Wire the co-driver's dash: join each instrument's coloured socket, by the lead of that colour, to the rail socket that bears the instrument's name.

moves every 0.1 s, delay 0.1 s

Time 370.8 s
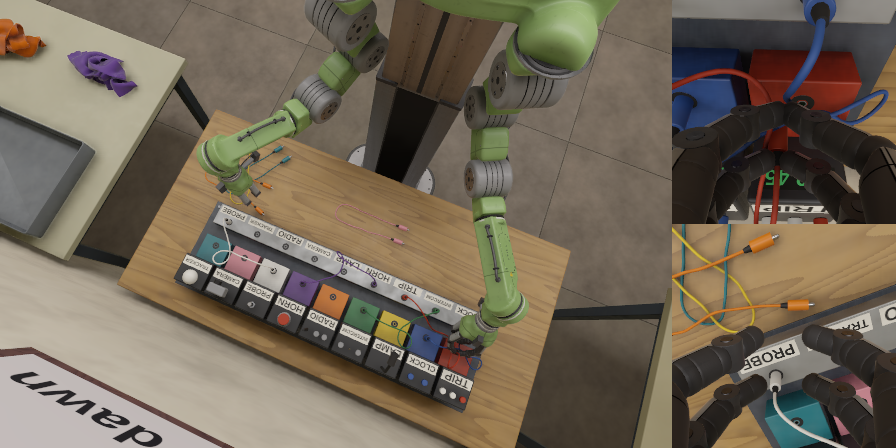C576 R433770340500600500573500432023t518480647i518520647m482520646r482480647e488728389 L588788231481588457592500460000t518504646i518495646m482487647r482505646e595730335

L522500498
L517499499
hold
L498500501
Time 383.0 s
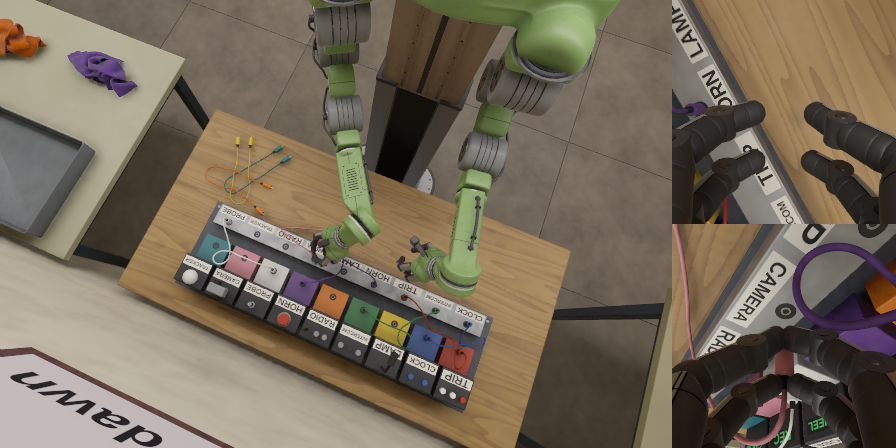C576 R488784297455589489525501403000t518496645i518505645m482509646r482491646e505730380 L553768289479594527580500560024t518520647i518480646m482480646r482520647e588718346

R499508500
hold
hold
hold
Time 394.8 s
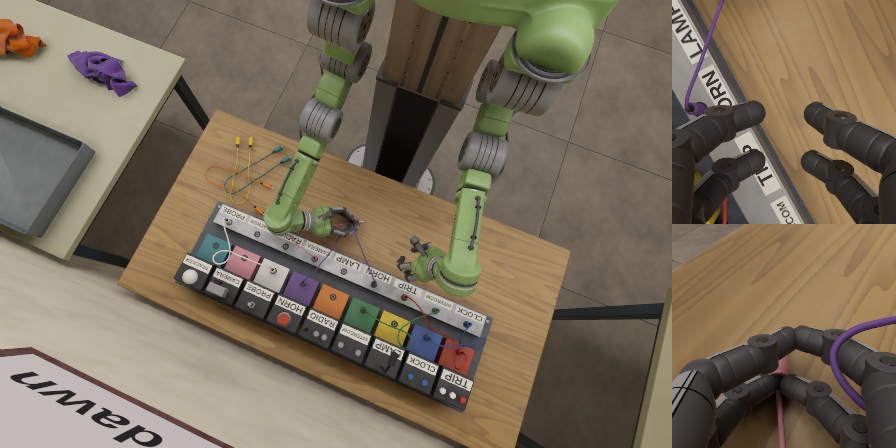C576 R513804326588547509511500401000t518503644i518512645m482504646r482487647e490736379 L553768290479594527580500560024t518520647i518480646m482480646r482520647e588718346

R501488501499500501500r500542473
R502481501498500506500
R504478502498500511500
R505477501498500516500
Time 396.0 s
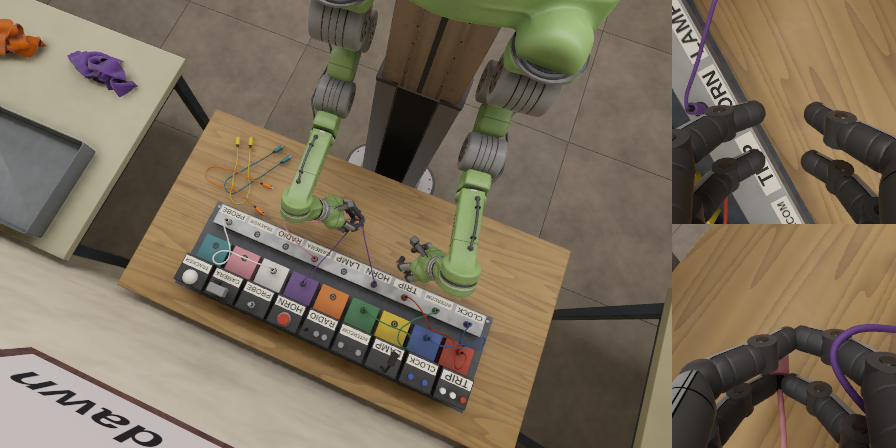C576 R515788325566575506510500400000t518503644i518512645m482505647r482488647e499730393 L553768289479594528580500560024t518520647i518480646m482480646r482520647e588718346

hold
hold
R501498501500500501500
R502488502499500506500t500516489i500469482m500467477r500537477
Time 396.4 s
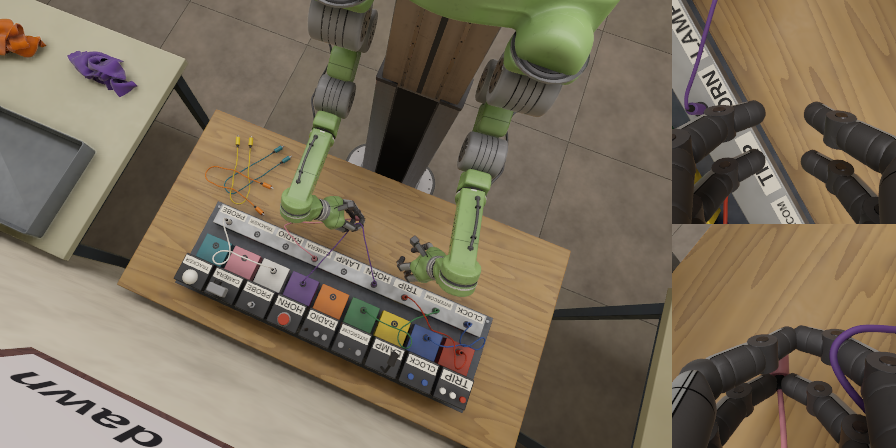C576 R515788325566575506510500400000t518503644i518512645m482505647r482488647e499730393 L553768289479594527580500560024t518520647i518480646m482480646r482520647e588718346

R501476503498500511500t500500497i500484493m500486490r500519489
R495467505498500515500t500483502i500502500m500508498r500499497
R486466508498499517500t500479503i500508502m500514500r500492500e504488510 Le500499499
R473471512498499518500i500508502m500515501r500490501
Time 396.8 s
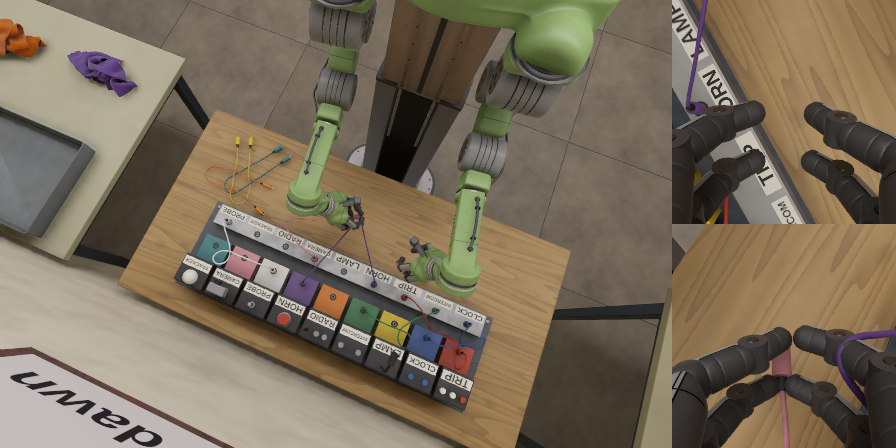C576 R514778325552585505509500400009t518493644i518519646m482509645r482488645e501726396 L553768289479594528580500560024t518520647i518480646m482480646r482520647e588718346

R463479516497499518500
R458486517497499518500i500488498m500504500r500497500
R458490516496499518500t500499500i500482497
R465495513497500517500i500493499m500499500
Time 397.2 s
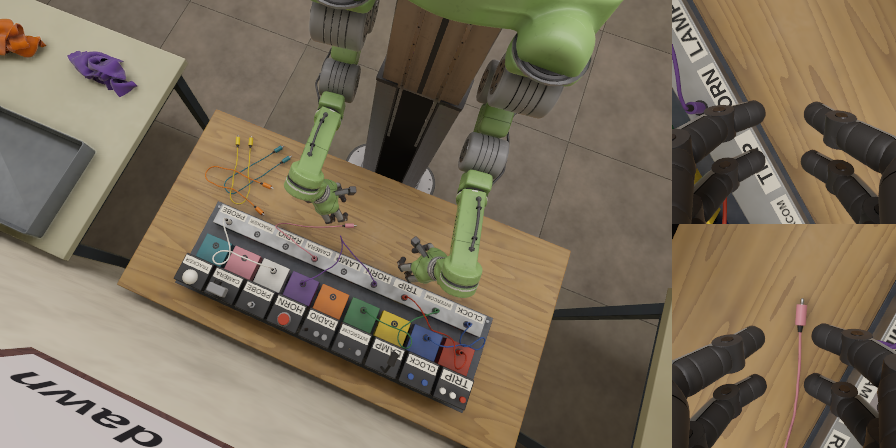C576 R499771330529596503509500400027t518481647i518523647m482521646r482480647e502723401 L553768289479594528580500560024t518520647i518480646m482480646r482520647e588717346

R471498509498500517500i500498500
R477498505499499517500i500501500
R484499504499499515500i500501500
R492499503499500509500
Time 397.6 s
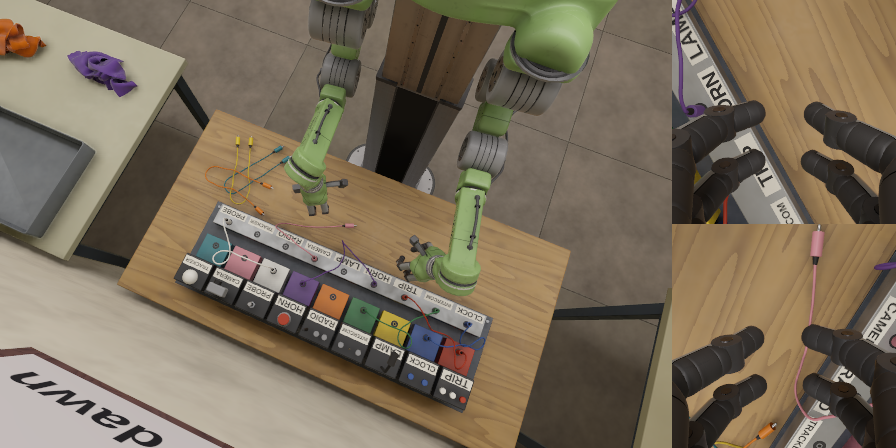C576 R487770333505600500510500401023t518480646i518520646m482520646r482480646e503725405 L553768290479594528580500560024t518520647i518480646m482480646r482520647e588718346

R497499503
hold
hold
hold
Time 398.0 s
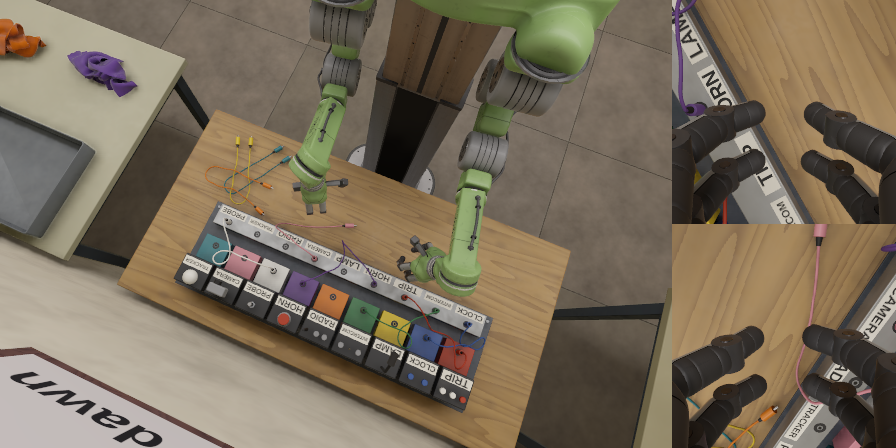C576 R485770334500600499510499400024t518480646i518520646m482520646r482480646e503726406 L553768290479594527580500560024t518520647i518480646m482480646r482520647e588717346

B499495500
B495485500
B491473500
B487463500
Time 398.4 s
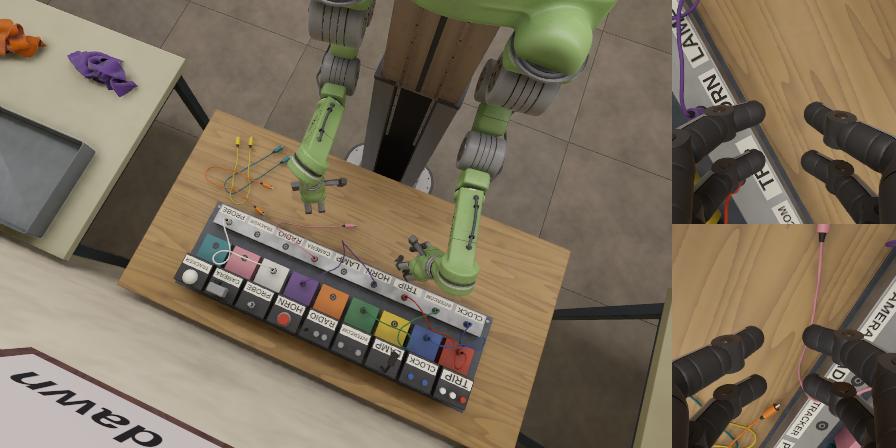C576 R483770335500600500510500400024t518480646i518520646m482520646r482480646e502726408 L551769291479594528580500560024t518520647i518480646m482480646r482520647e586717347

B485454500
B482446500
B480440501
B479436501
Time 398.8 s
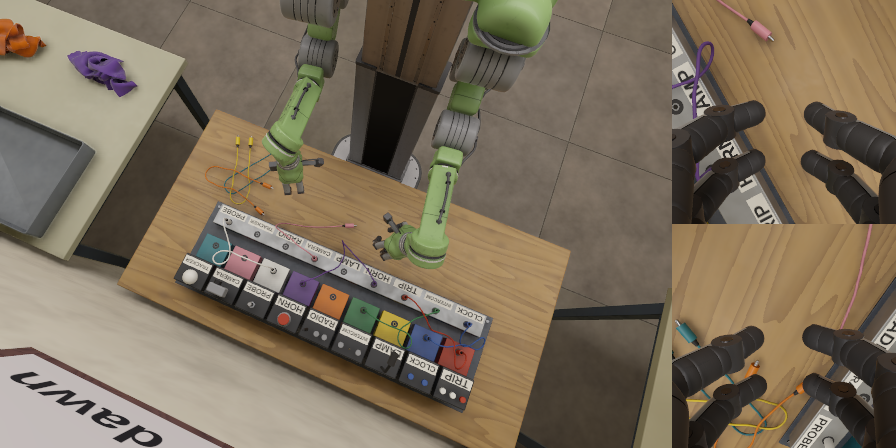C576 R467770350500600499510499400024t518480646i518520646m482520646r482480646e488726421 L535768306479594527580500560024t518520647i518480646m482480646r482520647e572717360

B478435500
B478436500
B479438500
B481442500
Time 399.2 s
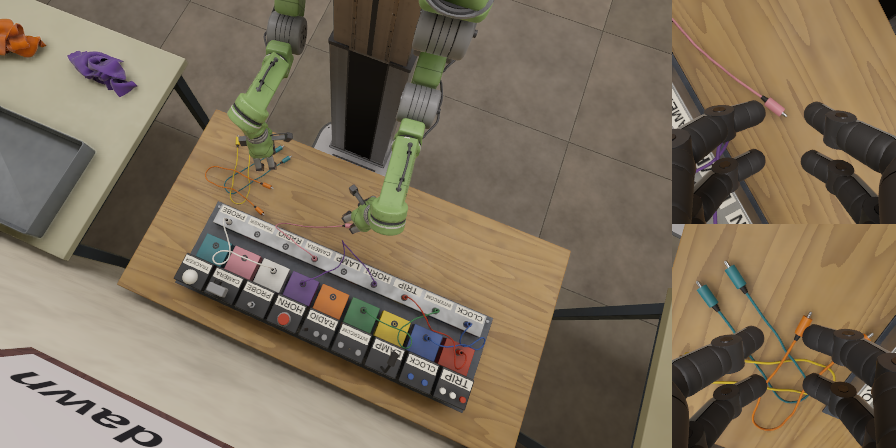C576 R446770369501600500510499401024t518480646i518520646m482520646r482480646e467726439 L514768325479594527580500560024t518520647i518480646m482480646r482520647e551718379

B482448500
B485456501
B488465501
B492476500
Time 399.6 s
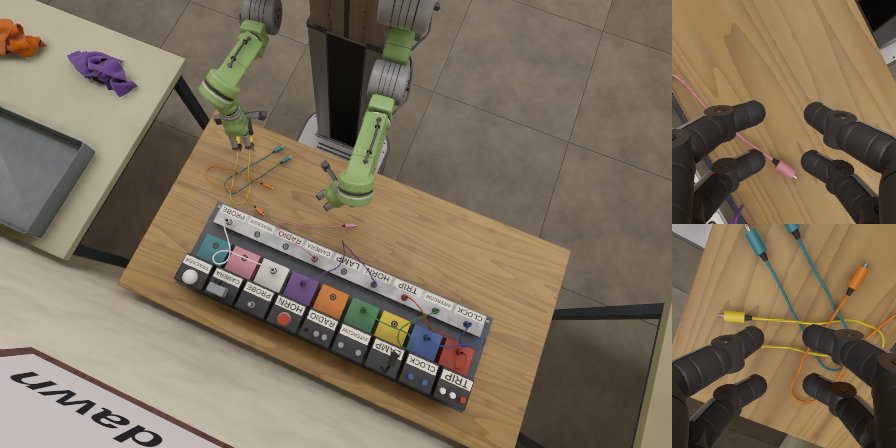C576 R429770383501600499510499401024t518480646i518520646m482520646r482480646e449726454 L497768340480594527580500560024t518520647i518480646m482480646r482520647e534718394

B496487500
hold
hold
hold
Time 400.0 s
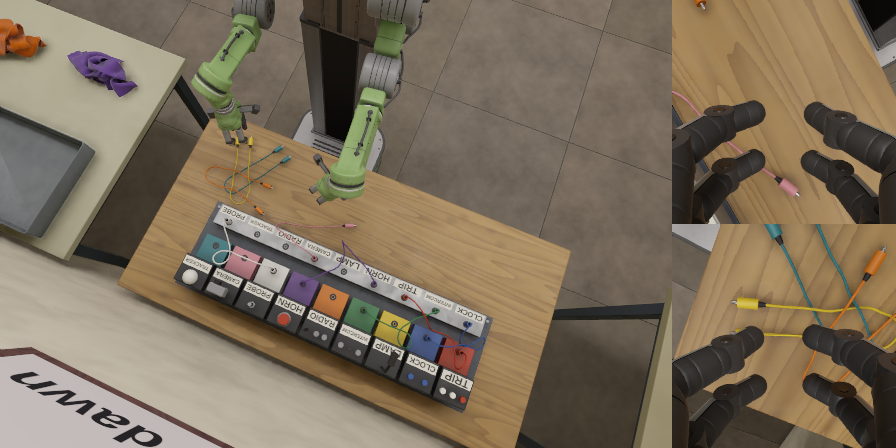C576 R426770386501600499510499401024t518480646i518520646m482520646r482480646e444726459 L494768343479594527580500560024t518520647i518480646m482480646r482520647e529718399

hold
hold
hold
L506504498503495502500
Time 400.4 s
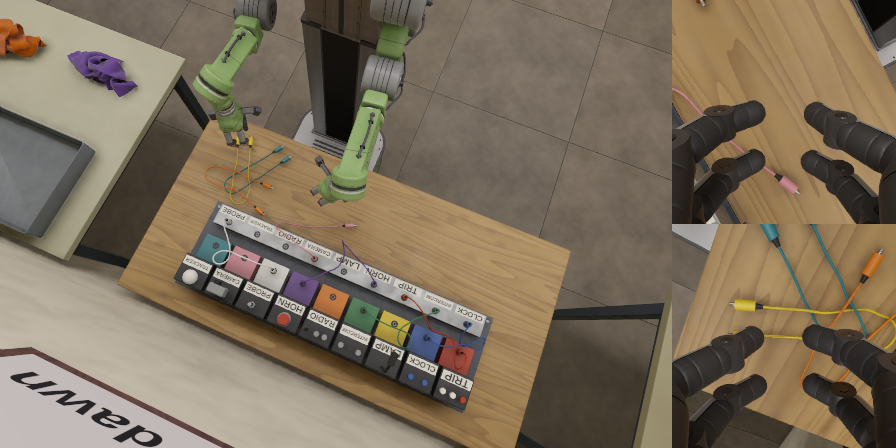C576 R426770386500600500510500401024t518480646i518520646m482520646r482480646e444726459 L494768342479594527580500560024t518520647i518480646m482480646r482520647e529717399

L515510493506489505500
L520514491507485507500
L520514491507485508500
L519513491507484509500
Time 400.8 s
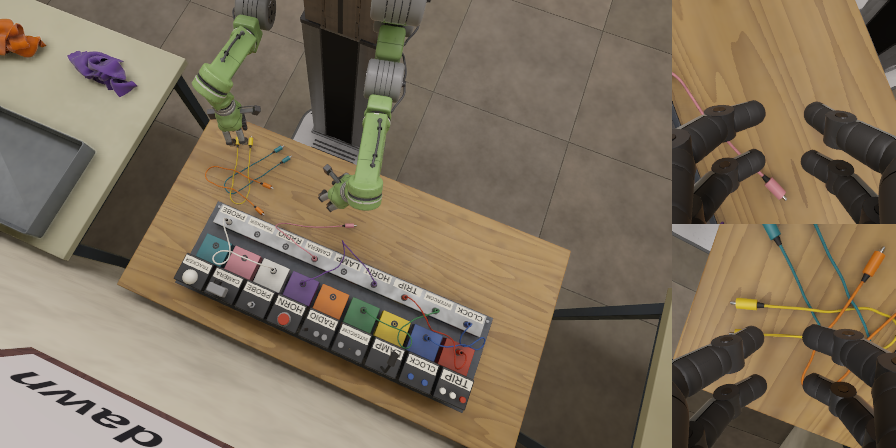C576 R426770386501600500510499401024t518480646i518520646m482520646r482480646e444726459 L499772340468590531569500572024t518520647i518480646m482480646r482520647e530718397

L519512493507484510500
L519512493507483510500
L519513493506483510500
L519514493505484510500
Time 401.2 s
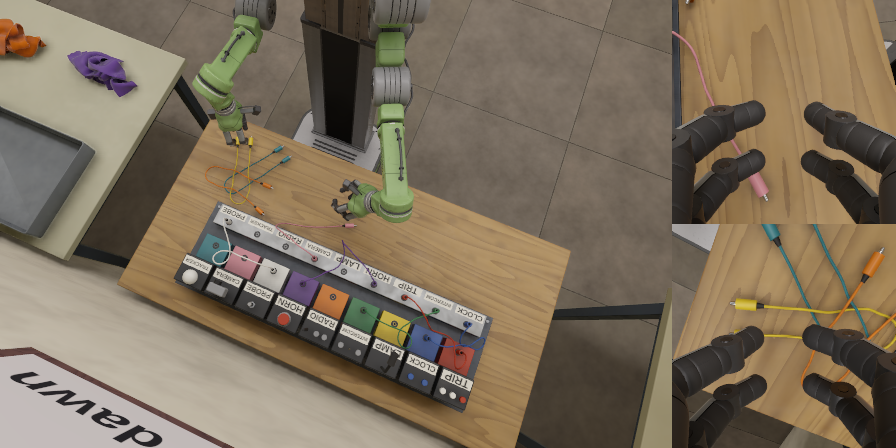C576 R426770386500600499510499401024t518480646i518520646m482520646r482480646e444726459 L506777336449580530551500586024t518520647i518480646m482480646r482520647e534720394

L520514493504484510500
L519514493504483511500
L519514494503483511500
L518515495502484511500
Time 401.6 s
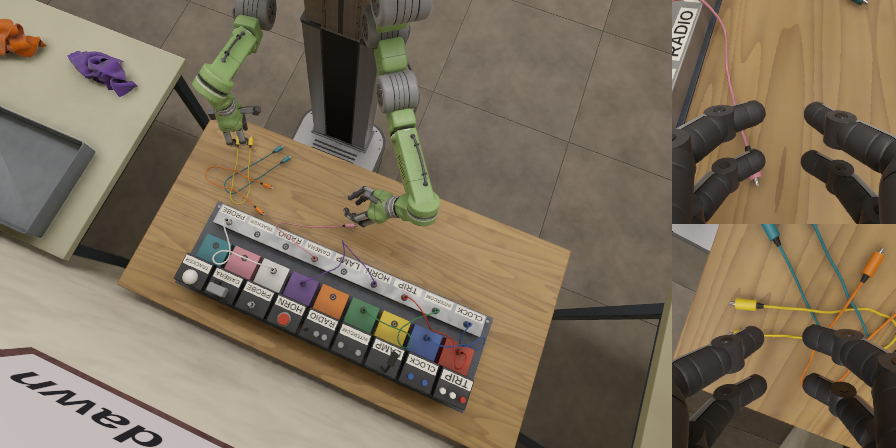C576 R426770386500600500510500401024t518480646i518520646m482520646r482480646e444726459 L514783332431569521529500596024t518520647i518480646m482480646r482520647e539724392

L518516495502484511500
L516518496501484511500
L514518497500483511500
L512519498500485510500
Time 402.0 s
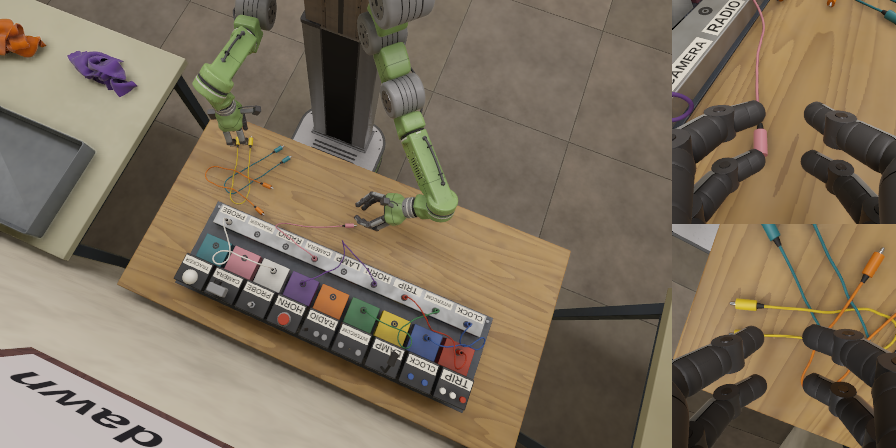C576 R426770386500600500510499401024t518480646i518520646m482520646r482480646e444726459 L521790329417556505506500600024t518520647i518480646m482480646r482520647e543728393

L509517499500487509500
L505511500499492505500
hold
hold
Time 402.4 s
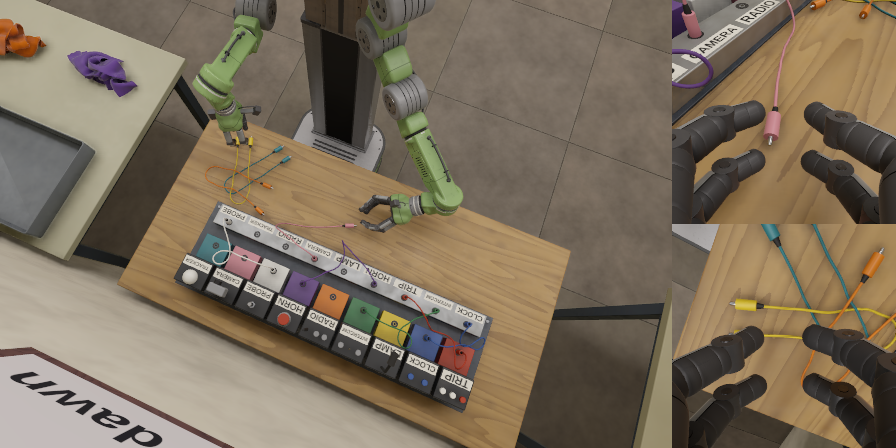C576 R426770386500600500510500401024t518480646i518520646m482520646r482480646e444726459 L524795328412547492491500600024t518520647i518480646m482480646r482520647e546733394

hold
hold
hold
L496492500501500494500e495491504
L493485498502500488500e489489511
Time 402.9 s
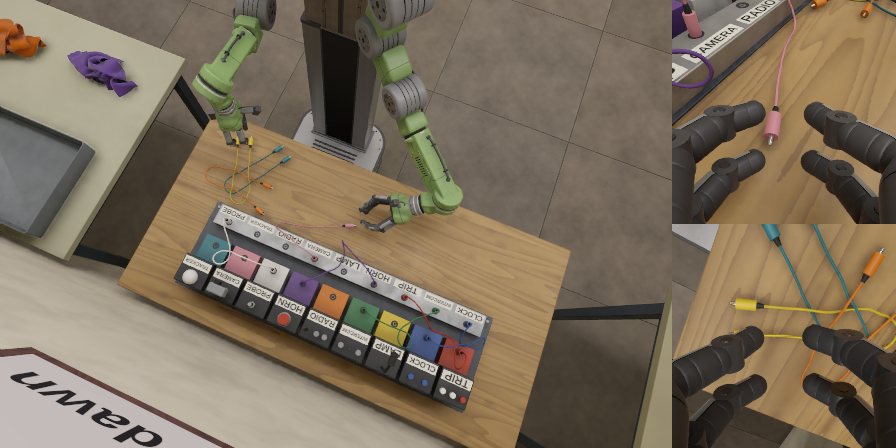C576 R426770386500600500510500401024t518480646i518520646m482520646r482480646e444726459 L524795328412547492491501600024t518520647i518480646m482480646r482520647e546733395

L491481497501500483500e486489515
L490482498501500481500
L490480497501500480500
L490481497502500480500
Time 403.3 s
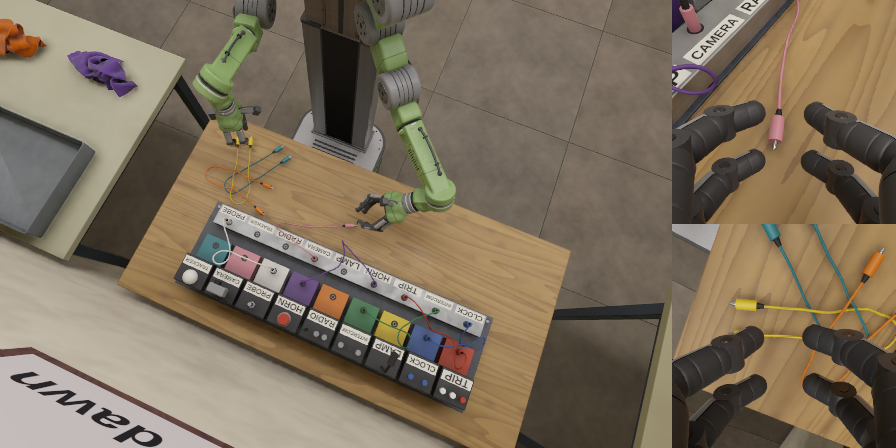C576 R426770386500600500510500401024t518480646i518520646m482520646r482480646e444724459 L521790327425565493491500600024t518520647i518480646m482480646r482520647e540728400

L491481496502500480500
L491482496502500480500
L491483496502500481500
L491483497502500481500e494496498
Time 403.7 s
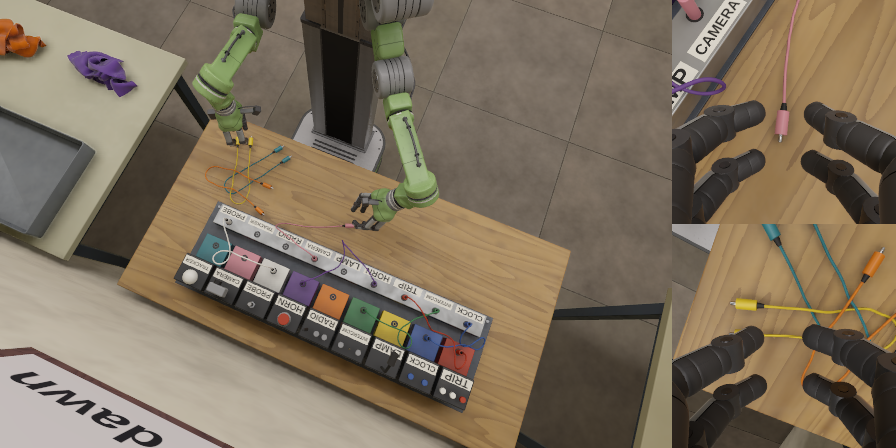C576 R426770386500600500510500401024t518480646i518520646m482520646r482480646e444725459 L518783325447584495491500600024t518520647i518480646m482480646r482520647e536724404

L491483497502500480500e494499495
L491484497502500480500e493500492
L491484496502500481500e492496489
L492484496502500481500e491493487
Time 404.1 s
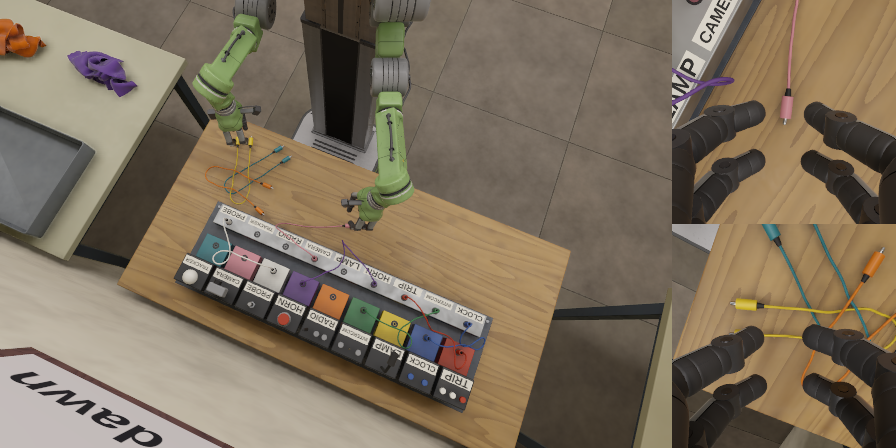C576 R426770386500600499510499401024t518480646i518520646m482520646r482480646e444725459 L515777323472596497491500600024t518520647i518480646m482480646r482520647e534723402

L492484497502500482500e490493486
L493485498501500485500e490496487
L496491499501501491500e494498492
L499496500e497499496
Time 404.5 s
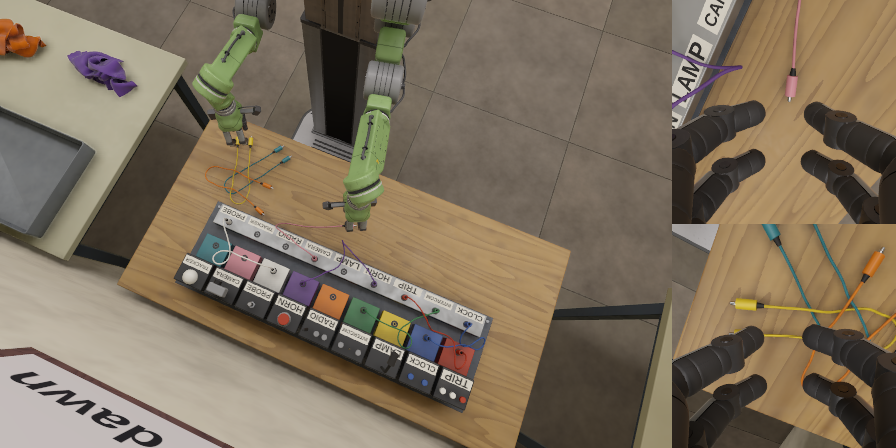C576 R426770386500600500510500401024t518480646i518520646m482520646r482480646e444725459 L512770322497600499491500600024t518520647i518480646m482480646r482520647e530721397

L500499501500500500500e500500499
Le500500500
hold
B501501500
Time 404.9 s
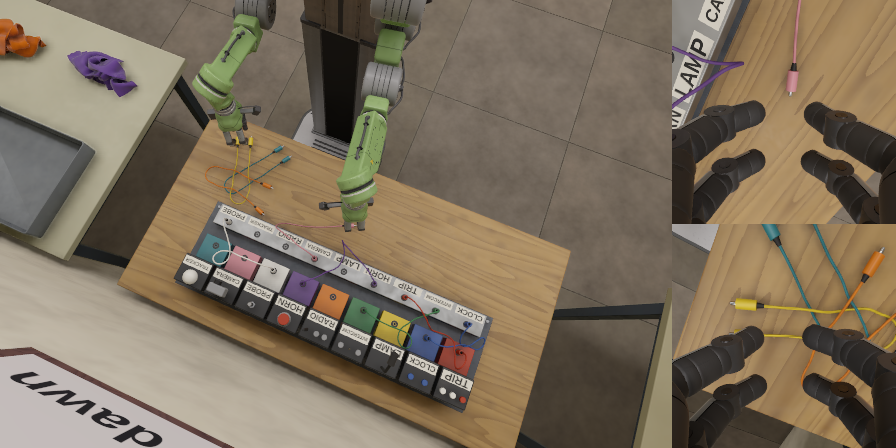C576 R426770386500600500510499401024t518480646i518520646m482520646r482480646e444725459 L512770322500600500491500600024t518520647i518480646m482480646r482520647e529720396

B503508500
B507521499
B511535499
B516546498
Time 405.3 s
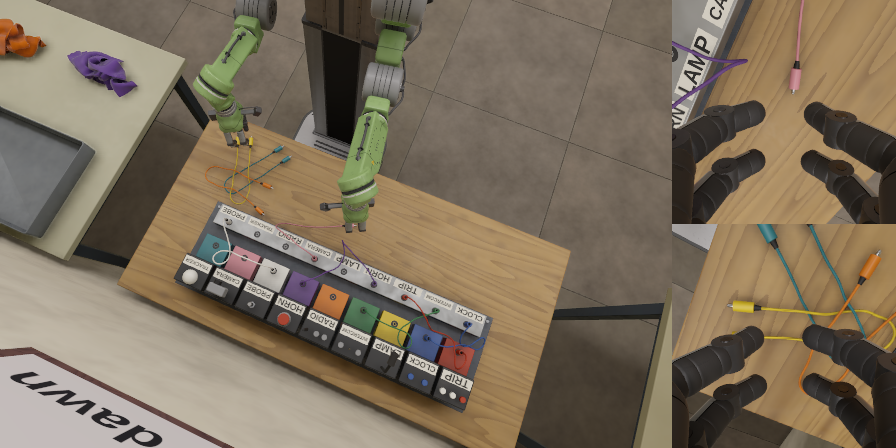C576 R427770385501600499510499401024t518480646i518520646m482520646r482480646e447725457 L513769320500600499491501600024t518520647i518480646m482480646r482520647e532720393

B518553498
B519556498
B517552499
B514543499
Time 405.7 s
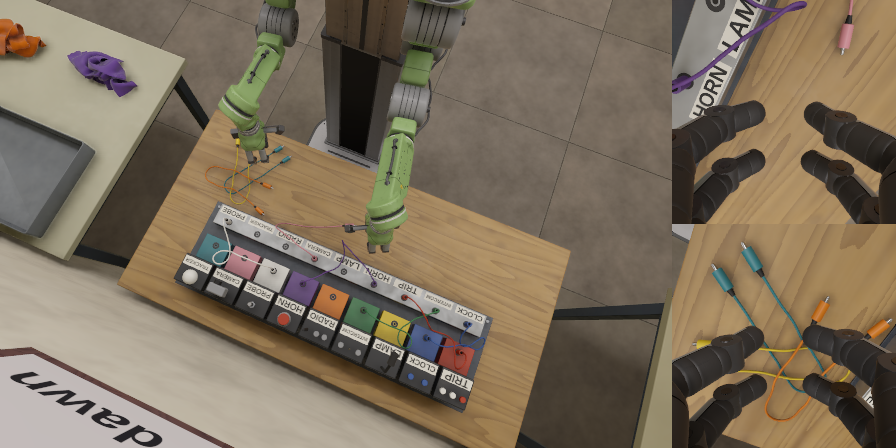C576 R445770369500600500510500400024t518480646i518520646m482520646r482480646e463725442 L530770304499600500492500600024t518520647i518480646m482480646r482520647e548720379

B510529499
B505515499
hold
hold
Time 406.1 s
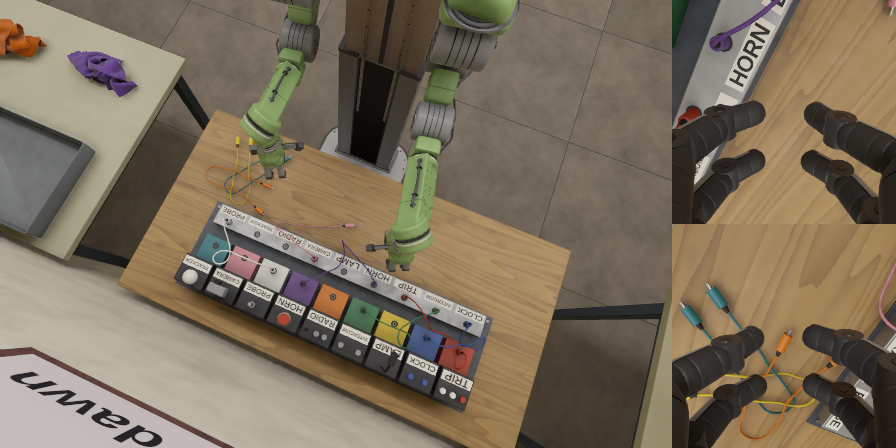C576 R456769359500600500509500400024t518480646i518520646m482520646r482480646e474725433 L541770294499600500492500600024t518520647i518480646m482480646r482520647e558720369

hold
hold
hold
hold
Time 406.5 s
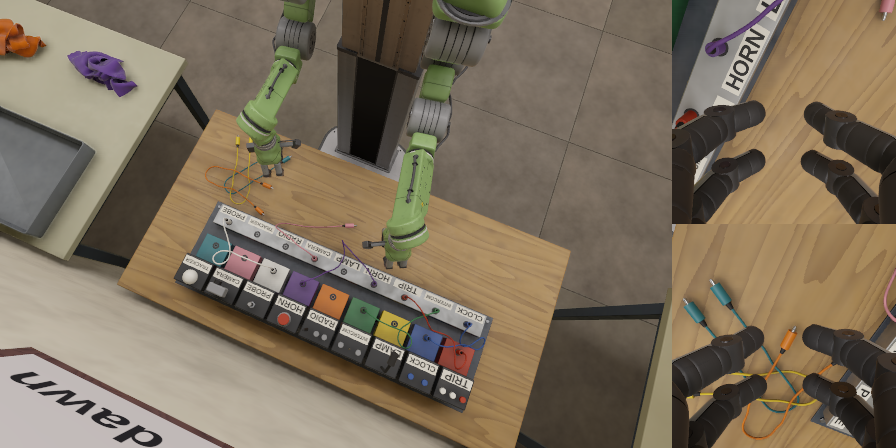C576 R454770361501600499509499400024t518480646i518520646m482520646r482480646e473725433 L539769296500600499492501600024t518520647i518480646m482480646r482520647e558720369

hold
hold
hold
hold
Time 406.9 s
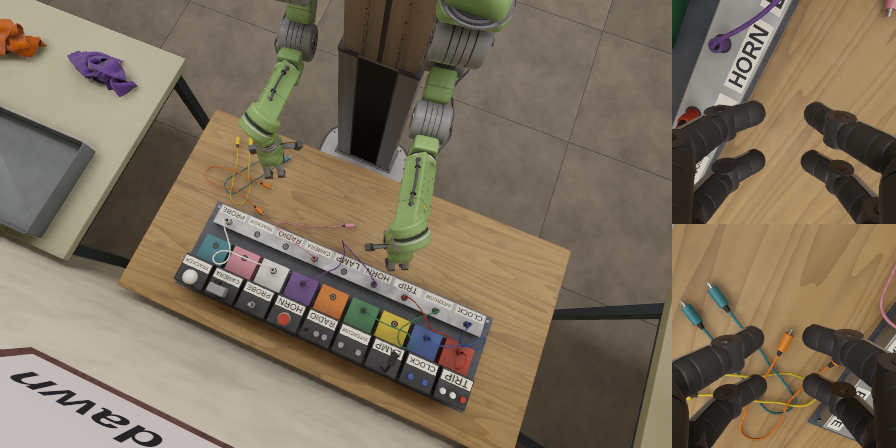C576 R455770360500600500509500400024t518480646i518520646m482520646r482480646e474725433 L540770295500600500492500600024t518520647i518480646m482480646r482520647e558720369

R508502495500500494500
R518506487501501489500
R527509481501501485500
R531510478501502483500
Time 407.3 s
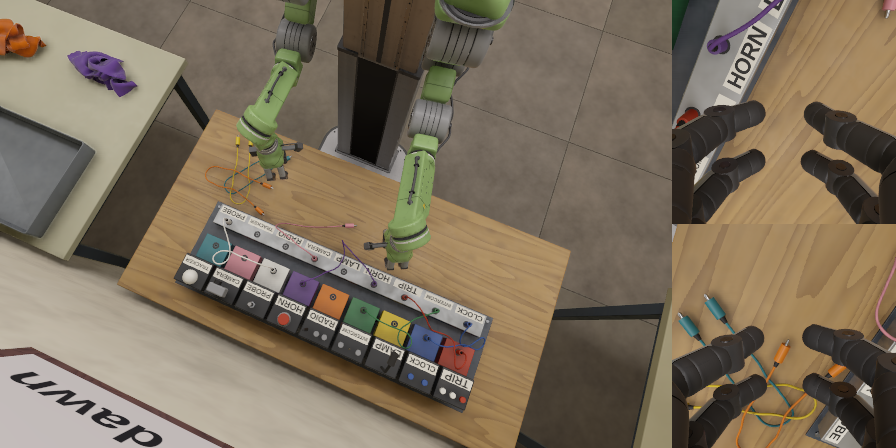C576 R458771358508600500509499400024t518480646i518520646m482520646r482480646e473724431 L540769295500600500492500600024t518520647i518480646m482480646r482520647e558720369

R534512477501502482500
R536512476501501482500
R536513475501501482500
R536513474500502482500
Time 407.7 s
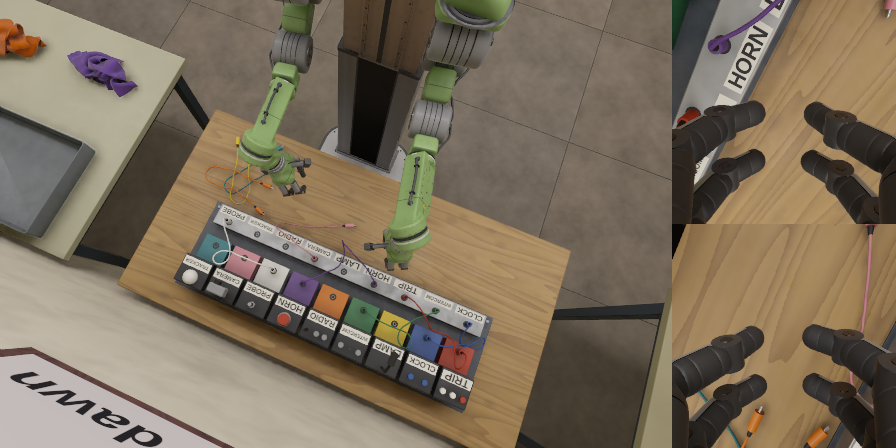C576 R473776348531595502507500400024t518480646i518520646m482520646r482480646e471724422 L540770295500600500492500600024t518520647i518480646m482480646r482520647e558720369

R536514475500502482500
R536514475500502482500e497512477 Le500499499
R535515475500502482500
R534516476500502482500
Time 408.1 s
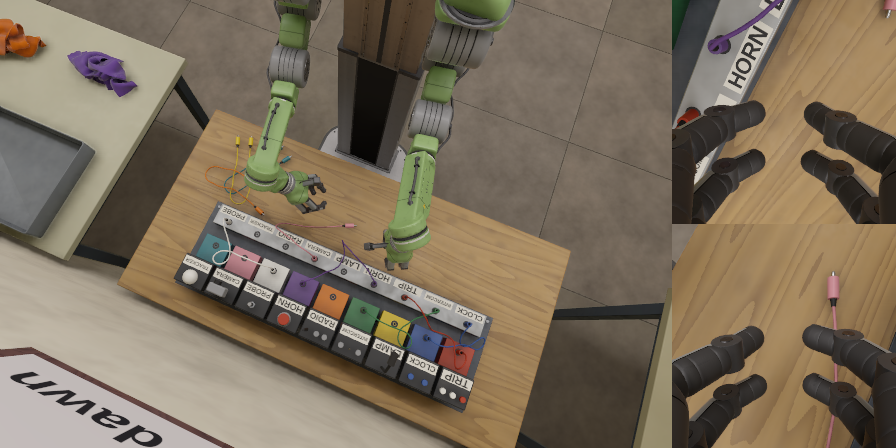C576 R488781337554584503504500400024t518480646i518520646m482520646r482480646e469727411 L540769295500600499492501600024t518520647i518480646m482480646r482520647e558720369

R531516478499502482500
R526517482499502482500
R519519486499502482500
R513520490499502482500
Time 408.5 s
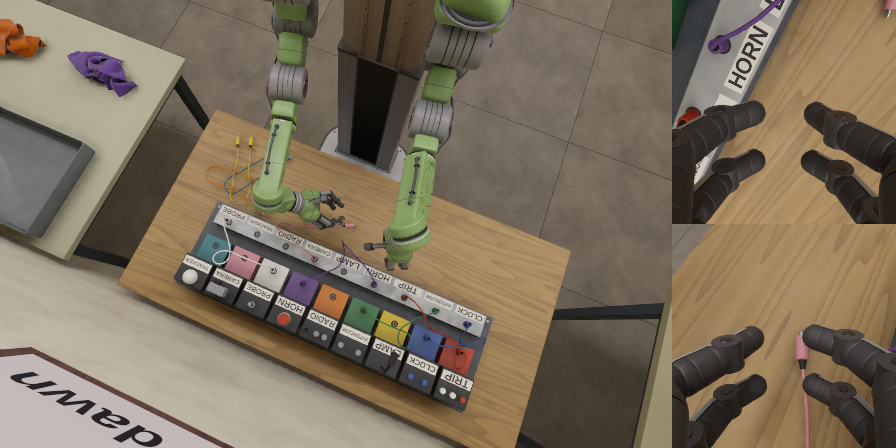C576 R501787328573568502502500400024t518480646i518520646m482520646r482480646e468731402 L540770295500600500492500600024t518520647i518480646m482480646r482520647e558720369

R507519494499502483500
R503517497499502486500
R500510499500501492500
R500504501
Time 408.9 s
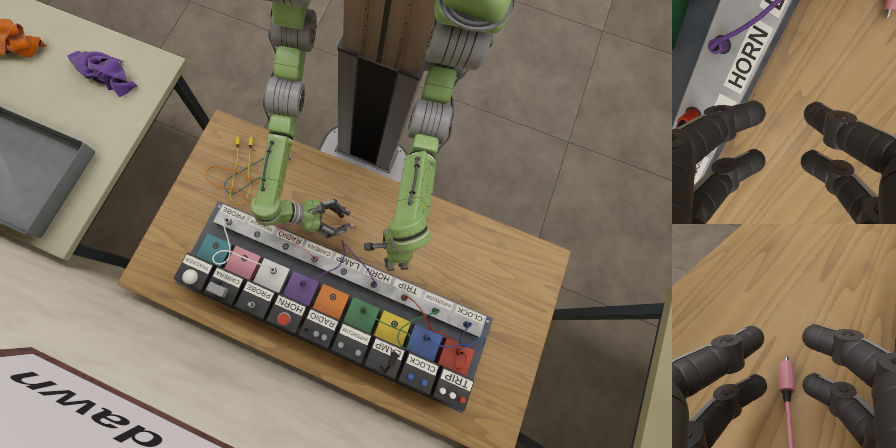C576 R506795324587549500500500400024t518480646i518520646m482520646r482480646e465734394 L540770295500600500492500600024t518520647i518480646m482480646r482520647e558720369

hold
hold
hold
hold
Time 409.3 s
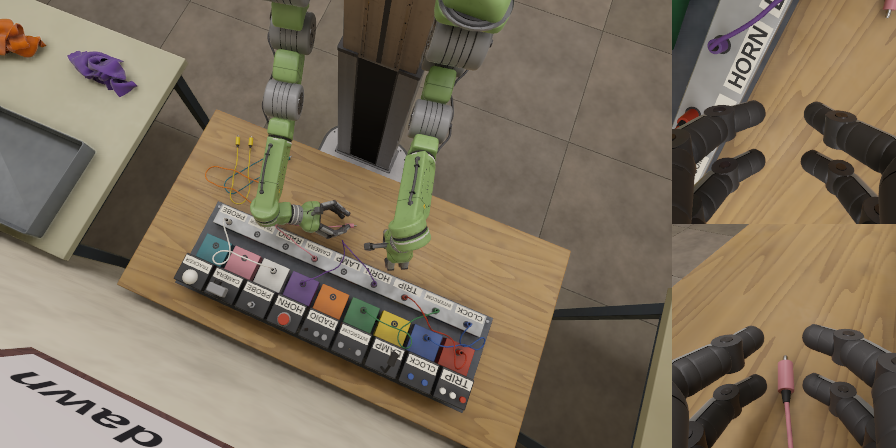C576 R506796324588547500500500400024t518480646i518520646m482520646r482480646e465734393 L540770295500600500492500600024t518520647i518480646m482480646r482520647e558720369

R502506501t500501500i500499500m500499500r500501500
R503512501t500507498i500490497m500490497r500510497
R504515501t500502500i500498500m500498500r500502500
R502514500t500504499i500494499m500494499r500506499
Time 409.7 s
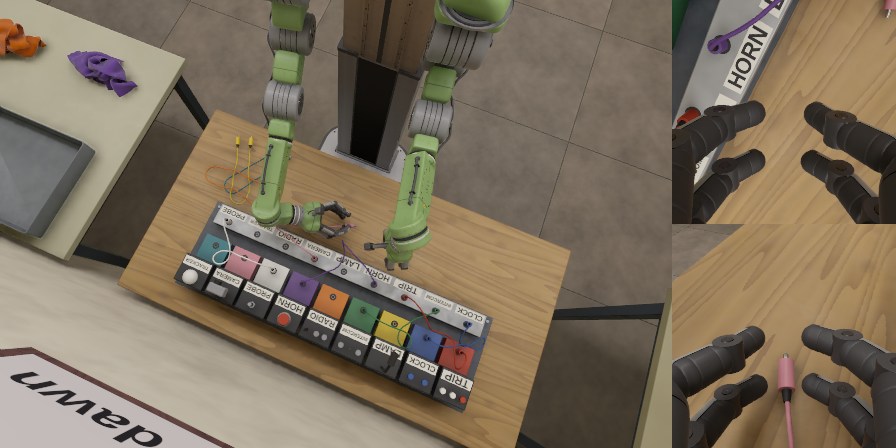C576 R506798324588547500500500400020t518482646i518518646m482518646r482482646e465735392 L540770295500600500492500600024t518520647i518480646m482480646r482520647e558720369

R501512501t500512495i500483493m500483493r500517493
R500509501t500501500i500498500m500498500r500502500
R500505501t500496502i500506502m500506502r500494502
Rm500511504r500489504
